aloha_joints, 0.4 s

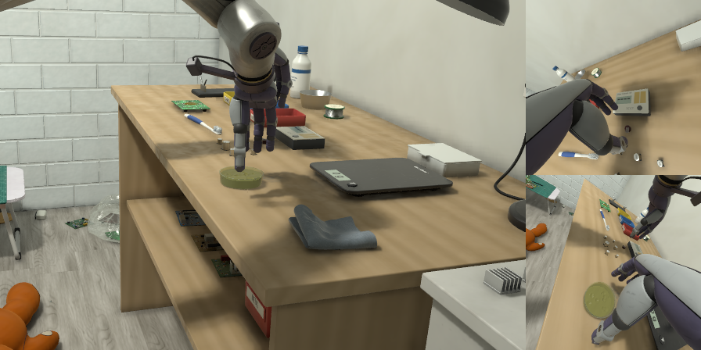R joints -24 63 64 10 33 -50, 618 79 56, 0 0 -100, 44 90 0, 106, tips 16 -11 136, 28 113 138, 5 114 138, -17 114 134. L joints 6 59 40 136 -51 -136, 738 321 95, -1 -1 -100, -81 -59 2, 55, tips 17 -16 137, 26 -87 138, 5 -87 138, -15 -88 134. Camera 291 -954 368, 31 90 -31, 95 -31 6
[0.105, 1.034, 0.691, 2.365, -0.890, -2.376, 0.52, 0.017, -0.016, 0.137, 0.026, -0.087, 0.138, 0.005, -0.087, 0.138, -0.015, -0.088, 0.134, -0.426, 1.093, 1.124, 0.183, 0.581, -0.874, 1.00, 0.016, -0.011, 0.136, 0.028, 0.113, 0.138, 0.005, 0.114, 0.138, -0.017, 0.114, 0.134]

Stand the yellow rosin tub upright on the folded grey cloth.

[0.105, 1.034, 0.692, 2.365, -0.890, -2.375, 0.52, 0.017, -0.016, 0.137, 0.026, -0.087, 0.138, 0.005, -0.087, 0.138, -0.015, -0.087, 0.134, -0.424, 1.114, 1.135, 0.189, 0.545, -0.878, 1.00, 0.016, -0.010, 0.136, 0.028, 0.113, 0.138, 0.005, 0.114, 0.138, -0.018, 0.114, 0.134]
